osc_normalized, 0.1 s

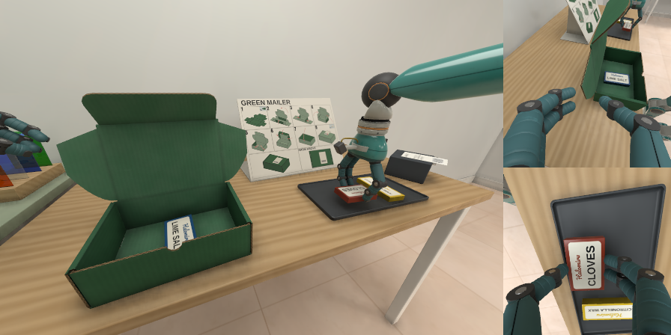R 469 -419 832, -1 -1 -100, 99 -14 -1, 50, tips 0 -35 145, 12 32 146, -12 32 146. L 565 232 986, 20 -73 -65, -97 -25 -2, 34, tips 0 26 145, 12 -25 147, -12 -25 147. Base. Head -19 24. Camera 195 -30 1062, 87 -30 -40, -33 -95 0

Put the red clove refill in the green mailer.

[-0.002, 0.022, 0.068, 0.000, 0.000, 0.000, 0.44, 0.000, 0.000, 0.000, 0.000, 0.000, 0.000, 0.000, 0.000, 0.000, 0.000, 0.000, 0.000, 0.000, 0.000, 0.000, 0.46, 0.000, 0.000, 0.000, 0.000, 0.000, 0.000, 0.000, 0.000, 0.000, 0.000, 0.000, 0.000, 0.000, 0.000]
